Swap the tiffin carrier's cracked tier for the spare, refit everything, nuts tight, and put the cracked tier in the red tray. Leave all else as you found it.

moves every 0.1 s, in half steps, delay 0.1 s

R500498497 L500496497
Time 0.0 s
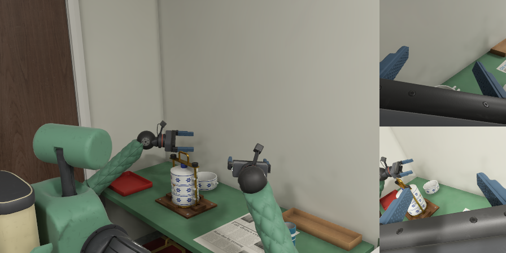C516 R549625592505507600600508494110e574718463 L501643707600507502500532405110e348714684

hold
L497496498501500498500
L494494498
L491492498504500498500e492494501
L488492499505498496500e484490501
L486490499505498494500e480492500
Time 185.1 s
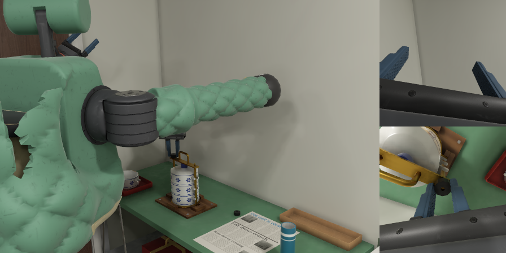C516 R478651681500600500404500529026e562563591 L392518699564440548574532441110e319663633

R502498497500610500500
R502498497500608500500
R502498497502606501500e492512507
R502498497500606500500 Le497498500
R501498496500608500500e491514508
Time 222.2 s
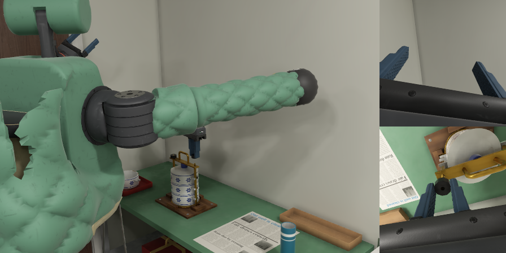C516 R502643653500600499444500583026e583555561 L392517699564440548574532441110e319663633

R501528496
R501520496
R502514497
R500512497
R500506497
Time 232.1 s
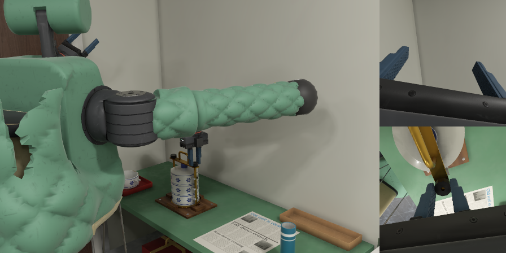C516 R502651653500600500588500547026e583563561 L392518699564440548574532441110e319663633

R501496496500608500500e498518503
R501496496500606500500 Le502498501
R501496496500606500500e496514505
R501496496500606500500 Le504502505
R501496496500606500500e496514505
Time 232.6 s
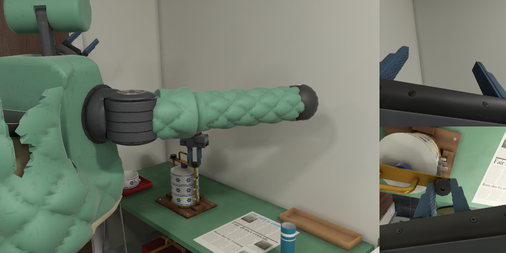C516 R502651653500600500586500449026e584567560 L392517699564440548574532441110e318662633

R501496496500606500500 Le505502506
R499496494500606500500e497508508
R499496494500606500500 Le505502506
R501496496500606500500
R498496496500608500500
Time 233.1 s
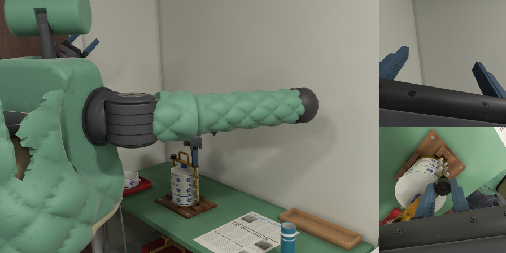C516 R502651653500600500503500400026e584569560 L393517699564440548574532441110e319663634

R498496496500582500500
R500496497500540500500
R500496497500510500500
hold
hold
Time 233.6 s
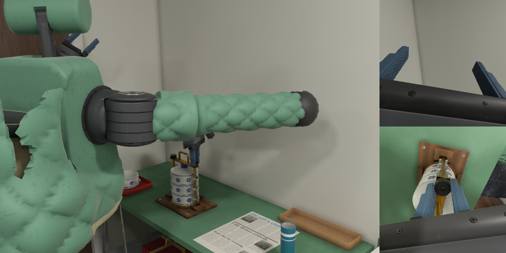C516 R502651652501600500457500410026e584571559 L393517699564440548574532441110e319663633

hold
R500496497500500500512
hold
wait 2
R500498497500492500500
R501498496500454500500
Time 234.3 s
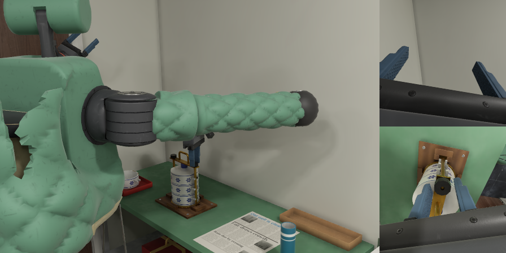C516 R502651652501600500457500410038e584571559 L392517699564440548574532441110e319663633

R502498497500416500500
R501498498500398500500e495492509
R500498497500396500500 Le500498503
R500496497500392500500e497486510
R500498497500392500500 Le504502505
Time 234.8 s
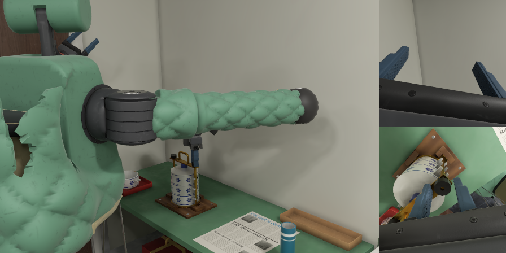C516 R502651652501600500528500404038e584569560 L392517699564440547574532441110e318662633

R500494500502396501500
R500496497502394501500
R500500493500392500500
R501496496500394500500
R501498498500394500500e494494511
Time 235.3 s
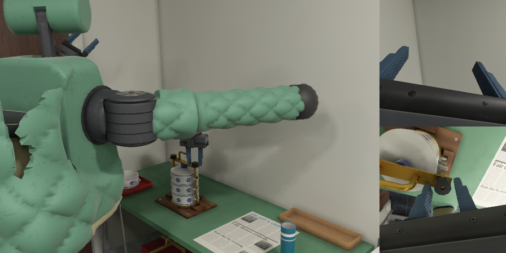C516 R502651652500600500596500474038e584566560 L392517699564440548574532441110e319663633

R501500498500394500500
R500496497500394500500
R500498497500392500500e494496511
R500496497502394501500 Le505502509
R500496497502394501500e495492509
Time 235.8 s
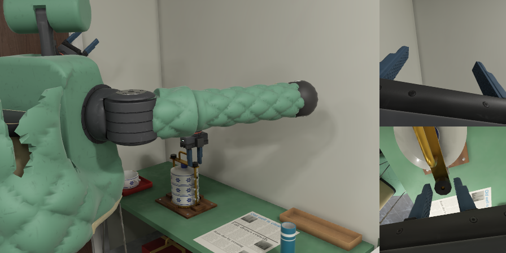C516 R502651652500600500574500567038e584564561 L392517699564440548574532441110e318662632

R502498497500396500500
R501494498500392500500
R500498497500394500500e496494512
R500498497500396500500
R500498497500394500500
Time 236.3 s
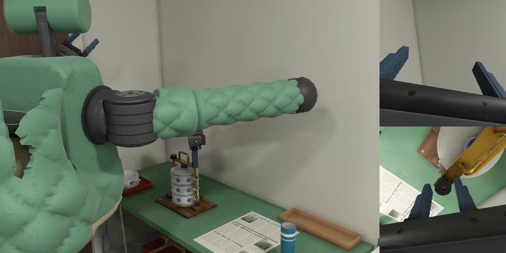C516 R502651652500600500483500598038e583561562 L392518699564440548574532441110e319663633

R500498497500394500500e495498509
R502498497500394500500
R502496497500392500500
R501498496500396500500e494494511
R500496497500392500500
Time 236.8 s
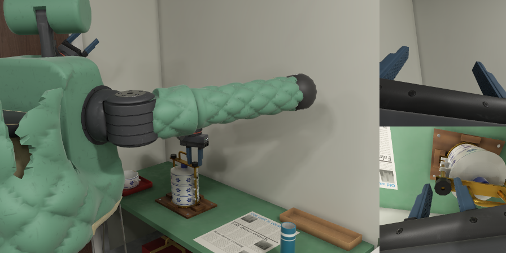C516 R502651652500600499408500538038e583559562 L392517699564440548574532441110e319663633

R500496497500394500500
R501498498500402500500
R501498498500440500500
R502498497500478500500
R501498496
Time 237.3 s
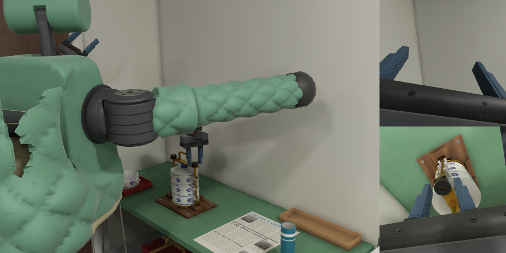C516 R502651653500600499411500453038e582557563 L392517699564440548574532441110e318662633

hold
R500496497502502501462
hold
hold
hold
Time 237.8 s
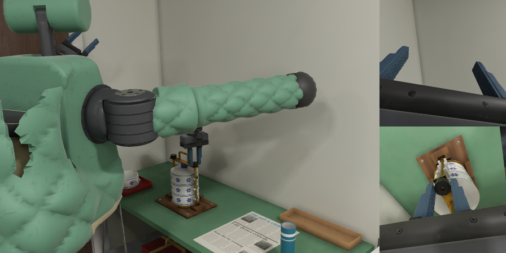C516 R502651652500600500412500452026e583558563 L392517699564440548574532441110e318662633

R500498497500508500500
R500498497500544500500e493502510
R500498497500584500500 Le504502508
R500498497500602500500
R500498497500608500500
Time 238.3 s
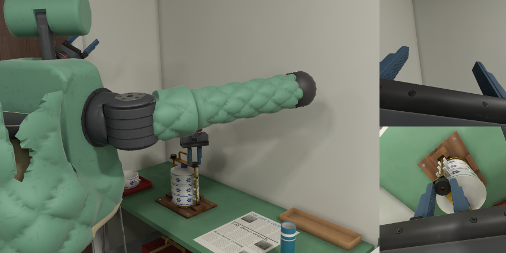C516 R502651652500600500402500482026e583557563 L393518699564440548574532441110e319664634

R500498497500606500500
R500498497500606500500
R500498497500608500500
R500498497500606500500e498510506
R500498497500606500500
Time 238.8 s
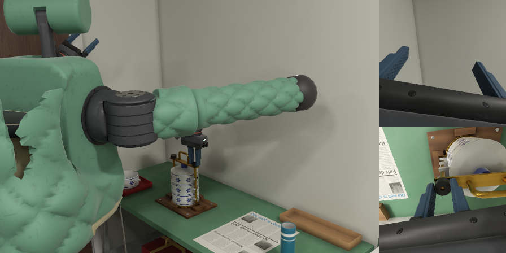C516 R502651652500600500434500575026e583560562 L393517699564440548574532441110e319663633

R500498497500606500500
R500498497499606502500e498512506
R500498497499606502500 Le503500502
R500498497500608500500
R500498497500606500500
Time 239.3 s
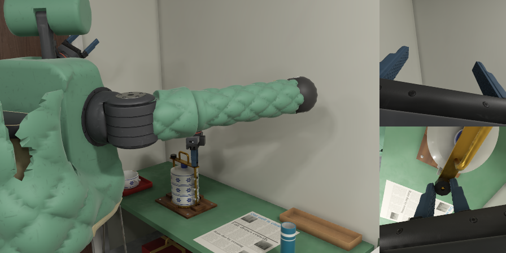C516 R502651653500600500528500596026e583561562 L393518699564440548574532441110e319663634

R501498496500606500500
R501498496500606500500
R501498496500608500500e498518503
R500498497502610501500 Le500498503
R500498497502608501500e496514505
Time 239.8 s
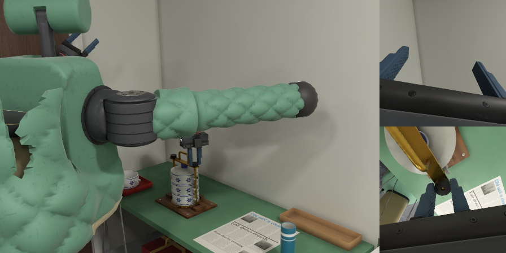C516 R502651653500600500596500528026e584565561 L392517699564440548574532441110e319663633

R501498496500606500500 Le505502506
R500498497500608500500e498510506
R501498496500606500500 Le505504506
R501498496500606500500
R500498497500606500500
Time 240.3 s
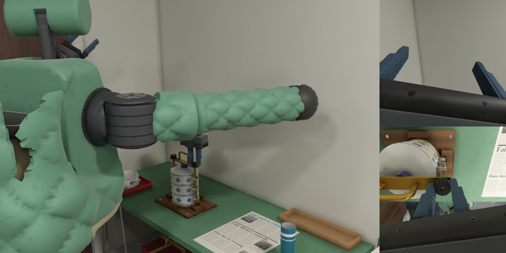C516 R502651653501600501574500433026e584567560 L392518699564440548574532441110e319663634

R500498497502606501500
R500498497502608501500e498518503
R501498496500608500500
R500498497502598501500
R500498497502560501500
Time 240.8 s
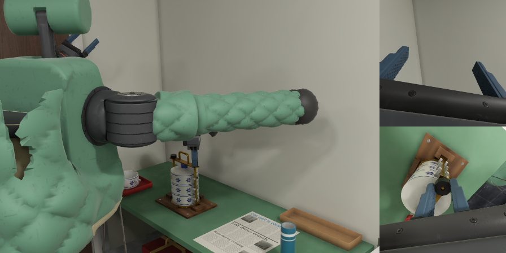C516 R502651652501600500482500402026e584571560 L392518699564440548574532441110e319663634

hold
R500498497500504500500
hold
hold
R500498497502500501512
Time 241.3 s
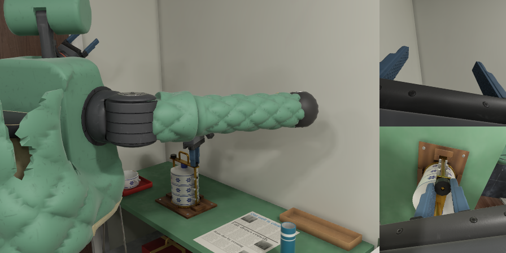C516 R502651652501600500456500410026e584572559 L393517699564440548574532441110e319663634

hold
hold
hold
R501498496500492500500
R502496497500454500500e495492509
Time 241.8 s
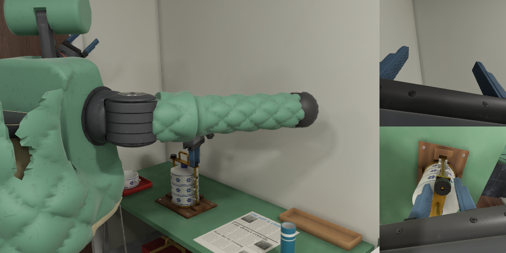C516 R502651652500600500456500410038e584572559 L392517699564440548574532441110e319663634

R501496498500414500500
R500496497500396500500
R500498497500394500500e495494509
R501496498500392500500
R501496498500394500500e495492509
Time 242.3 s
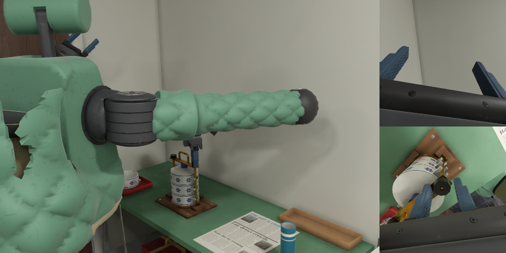C516 R502651652500600500529500404038e584569560 L392517699564440548574532441110e319663633

R500500497500394500500 Le504502508
R500498497503392500500e497492508
R500498497502394501500
R501492498500396500500e495490509
R501500496500392500500e494492511 Le504502505
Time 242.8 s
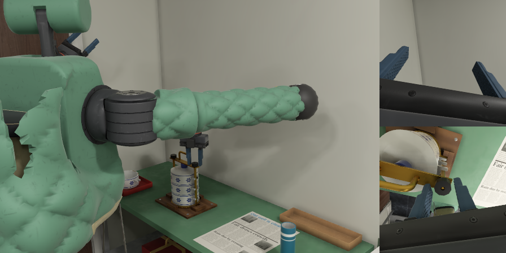C516 R502651653500600501596500472038e584566560 L392517699564440548574532441110e318662633

R500498497500392500500
R500498497500394500500
R500496497500394500500e495496509
R500498497500392500500
R500496497502394501500e497490508
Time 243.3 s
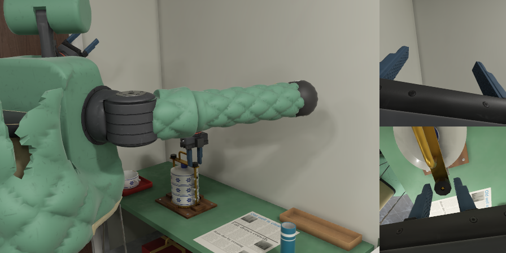C516 R502651652500600500574500567038e584563561 L393518699564440548574532441110e319663633

R501496496502392501500
R502496497500392500500
R501498498500394500500
R500498497500396500500e493496515
R500498497500396500500
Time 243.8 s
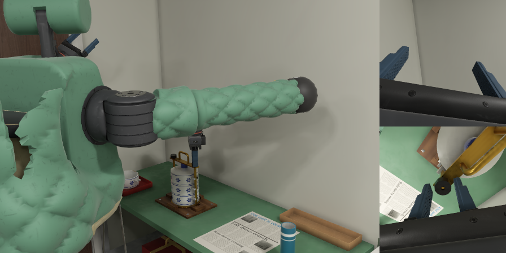C516 R502651653499600500482500598038e583561561 L392517699564440548574532441110e319663633

R500496497500392500500
R501498496500394500500e494494511
R501498496500396500500
R501496498500392500500
R502498497500392500500
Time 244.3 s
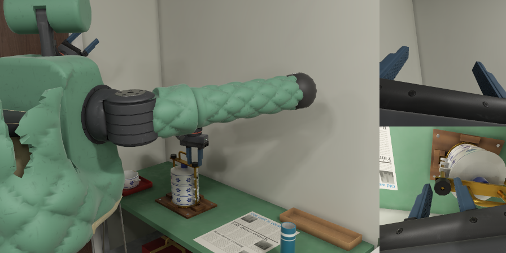C516 R502651652500600500408500539038e583558563 L392517699564440547574532441110e318662633

R502498497500392500500e494494511
R500498497501402498500 Le505502506
R500496497503440500500
R500498497500478500500
hold
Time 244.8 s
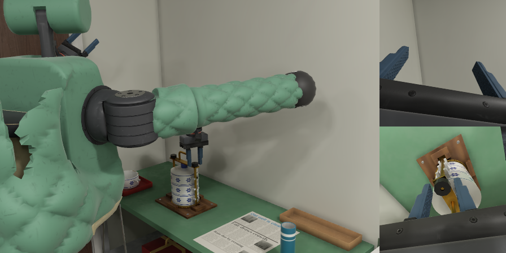C516 R502651652500600500411500454038e583557563 L392518699564440548574532441110e319663633

R500498497500500500500
R501498496
R501498496500500500462
hold
hold
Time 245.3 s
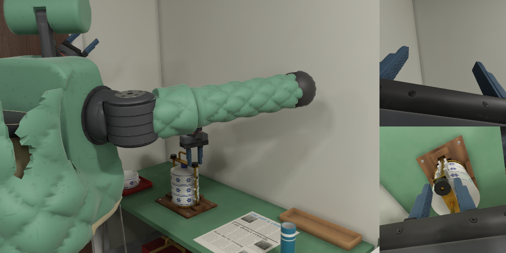C516 R502651652500600500412500453038e582557563 L392517699564440548574532441110e319663633

hold
R500496497500508500500
R500496497500544500500
R500496497500584500500e499506504
R500496497500602500500 Le500498503
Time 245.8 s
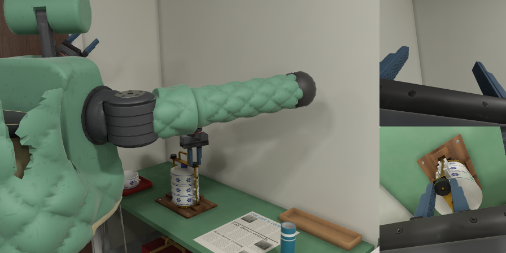C516 R502651652500600500406500466026e583558563 L393517699564440548574532441110e319663633

R500496497500608500500e499514504
R501496498500604500500 Le505502506
R501496498502606501500e498510506
R500496497502608501500
R500496497500608500500e498510506
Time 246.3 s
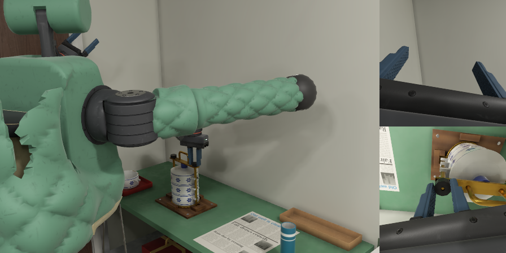C516 R502651652500600499419500559026e583559562 L392518699564440548574532441110e319663633

R500496497500606500500
R500496497500606500500
R501496496500608500500e499508504
R501496496500606500500 Le500498503
R501496496500606500500
